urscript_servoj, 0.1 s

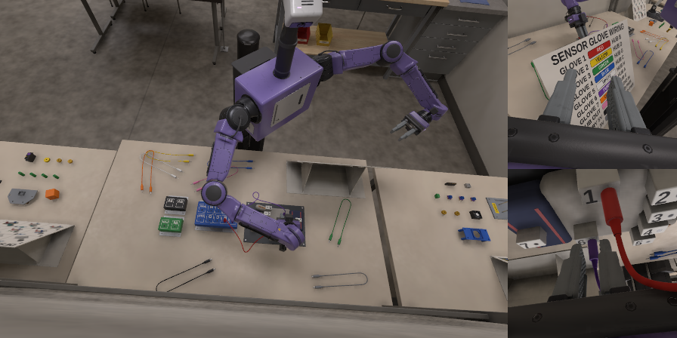R joints 49 53 116 85 65 114 32, 434 -239 887, -45 42 -79, -68 -73 0, 19. L joints 122 57 25 68 54 -120 102, 498 344 1122, -15 -96 -24, -99 15 0, 38. Torso joints 823. Base. Camera 553 -604 1960, -33 34 -88, 63 77 6
servoj([0.8564, 0.9196, 2.0268, 1.4837, 1.1414, 1.9950, 0.5550]) # right
rq_move(203) # right
servoj([2.1263, 1.0009, 0.4366, 1.1892, 0.9411, -2.0964, 1.7784]) # left
rq_move(153) # left
set_torso([0.823])
set_base([0.000, 0.000, 0.0000])

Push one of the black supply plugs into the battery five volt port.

servoj([0.9374, 0.9388, 2.0126, 1.4634, 1.1429, 2.0744, 0.5009]) # right
rq_move(195) # right
set_base([0.000, 0.000, -0.0002])
